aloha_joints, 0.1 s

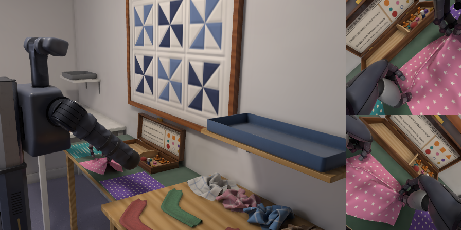R joints 46 12 -80 119 13 -108 84, 390 40 72, -2 0 -100, 100 1 -2, 0, tips 19 53 123, 24 66 125, 5 55 125, -10 43 56, -22 42 51. L joints 75 67 -111 127 27 -45 69, 427 211 39, -2 -4 -100, -94 34 0, 19, tips 15 -23 124, 16 -70 126, 6 -44 74, -10 -40 66, -22 -39 60. Torso joints 631. Base. Camera -485 -1408 705, 66 71 -23, 74 -68 1
[1.312, 1.167, -1.931, 2.218, 0.470, -0.782, 1.204, 0.20, 0.015, -0.023, 0.124, 0.016, -0.070, 0.126, 0.006, -0.044, 0.074, -0.010, -0.040, 0.066, -0.022, -0.039, 0.060, 0.805, 0.208, -1.395, 2.081, 0.221, -1.893, 1.462, 0.00, 0.019, 0.053, 0.123, 0.024, 0.066, 0.125, 0.005, 0.055, 0.125, -0.010, 0.043, 0.056, -0.022, 0.042, 0.051, 0.631, 0.000, 0.000, 0.000]

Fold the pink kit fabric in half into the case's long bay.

[1.304, 1.166, -1.925, 2.213, 0.477, -0.758, 1.213, 0.20, 0.015, -0.023, 0.124, 0.015, -0.070, 0.126, 0.006, -0.044, 0.074, -0.010, -0.040, 0.065, -0.021, -0.039, 0.060, 0.805, 0.207, -1.395, 2.082, 0.221, -1.894, 1.462, 0.00, 0.018, 0.065, 0.117, 0.023, 0.061, 0.123, 0.005, 0.046, 0.121, -0.010, 0.043, 0.056, -0.021, 0.042, 0.051, 0.631, 0.000, 0.000, 0.000]
